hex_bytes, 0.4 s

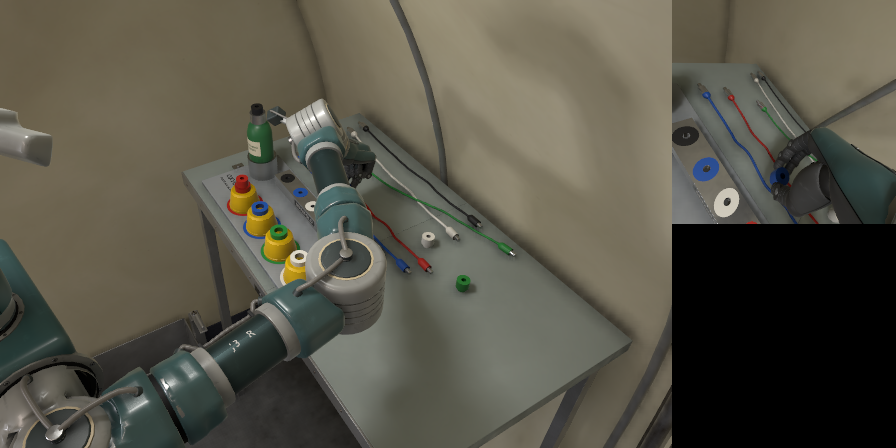R 17 715 897, 0 100 1, 60 -1 80, 14, tips 15 33 124, 24 61 125, 6 63 125, -10 41 57, -22 42 51. Base. Camera 794, 0 67 74, 100 0 0

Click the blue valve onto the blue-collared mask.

AD54877377F58077A1FF6800800800800800800800800800800800800800800800800800800
